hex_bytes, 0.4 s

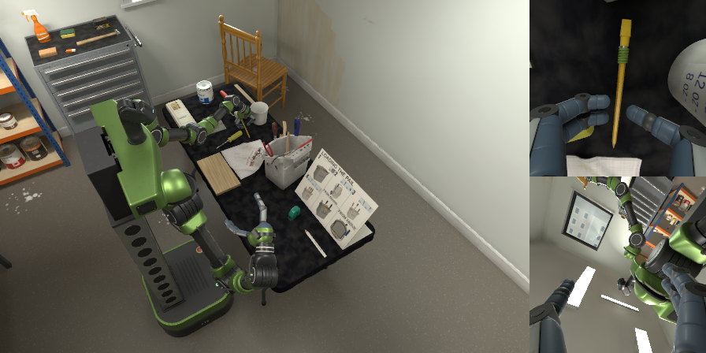R -80 1022 700, -55 -5 83, -71 55 -43, 122, tips 0 -70 145, 12 69 147, -12 69 146. L -134 1543 1709, 0 100 1, 95 0 32, 20, tips 0 19 129, 12 -18 130, -12 -18 130. Base. Camera 1565, 0 77 64, 100 1 0

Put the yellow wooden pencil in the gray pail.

80080080080080080008D8008008008008008008008008008057FE8C18077FD7FFD81800800800800800800800800800800800800
